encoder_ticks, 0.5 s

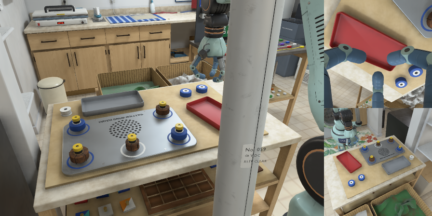R joints -16 14 95 -4 62 -12, 453 123 196, -1 -1 -100, 87 49 -1, 33, tips 0 -27 132, 20 11 130, -20 11 130. Torso joints 225. Base. Camera -303 317 524, 86 -3 -50, -4 -100 0
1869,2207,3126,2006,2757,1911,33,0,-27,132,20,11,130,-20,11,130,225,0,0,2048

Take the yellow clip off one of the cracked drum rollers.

1761,2367,2967,1995,2760,2449,40,0,-28,133,25,14,133,-24,14,133,225,0,0,2048
